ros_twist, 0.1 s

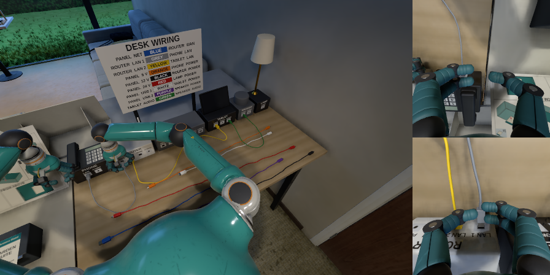R 562 75 35, 1 -1 -100, -3 100 -1, 7, tips 0 -14 130, 12 8 132, -12 12 130. L 534 285 128, 2 0 -100, 1 100 0, 23, tips 0 20 130, 12 -20 131, -12 -20 130. Base. Camera -69 -30 754, 61 -33 -72, -49 -87 -1

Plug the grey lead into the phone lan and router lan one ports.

right_twist: {linear: {x: 0.022, y: -0.009, z: -0.001}, angular: {x: 0.00, y: 0.00, z: 0.00}}
right_gripper: {position: 0.000}
right_thumb: {thumb_x: 0.000, thumb_y: 0.000, thumb_z: 0.000}
right_index: {index_x: 0.000, index_y: 0.000, index_z: 0.000}
right_middle: {middle_x: 0.000, middle_y: 0.000, middle_z: 0.000}
left_twist: {linear: {x: 0.000, y: 0.000, z: 0.000}, angular: {x: 0.00, y: 0.00, z: 0.00}}
left_gripper: {position: 0.023}
left_thumb: {thumb_x: 0.000, thumb_y: 0.000, thumb_z: 0.000}
left_index: {index_x: 0.000, index_y: 0.000, index_z: 0.000}
left_middle: {middle_x: 0.000, middle_y: 0.000, middle_z: 0.000}
cmd_vel: {linear: {x: 0.000, y: 0.000}, angular: {z: 0.00}}
